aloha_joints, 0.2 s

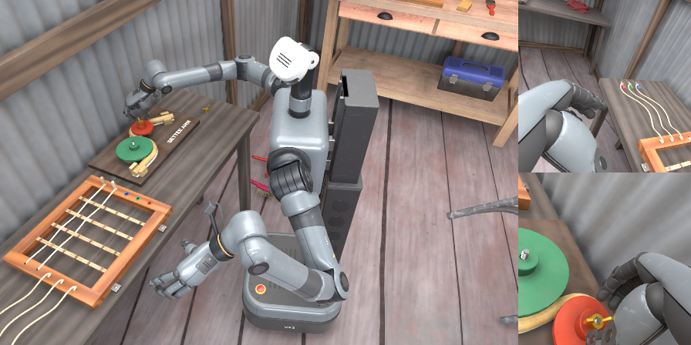R joints 51 63 -44 96 62 -63 28, 682 -262 106, -1 0 -100, 97 23 -1, 36, tips 17 21 123, 26 73 124, 6 73 124, -13 40 66. L joints -29 39 78 133 -107 89 -109, 334 480 276, 70 -35 -63, -35 -93 13, 96, tips 17 13 122, 29 -106 123, 6 -107 125, -18 -107 121. Torso joints 542. Base. Camera 90 928 1077, 6 -69 -72, -100 -9 1
[-0.504, 0.689, 1.364, 2.313, -1.875, 1.548, -1.895, 1.00, 0.017, 0.013, 0.122, 0.029, -0.106, 0.123, 0.006, -0.107, 0.125, -0.018, -0.107, 0.121, 0.882, 1.103, -0.768, 1.674, 1.090, -1.100, 0.485, 0.37, 0.017, 0.021, 0.123, 0.026, 0.073, 0.124, 0.006, 0.073, 0.124, -0.013, 0.040, 0.066, 0.542, 0.000, 0.000, 0.000]

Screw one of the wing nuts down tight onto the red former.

[-0.504, 0.688, 1.364, 2.313, -1.875, 1.547, -1.896, 1.00, 0.017, 0.013, 0.122, 0.029, -0.106, 0.124, 0.006, -0.107, 0.125, -0.018, -0.107, 0.121, 0.863, 1.096, -0.775, 1.675, 1.072, -1.081, 0.489, 0.37, 0.017, 0.021, 0.123, 0.026, 0.073, 0.124, 0.006, 0.073, 0.124, -0.013, 0.040, 0.066, 0.542, 0.000, 0.000, 0.000]
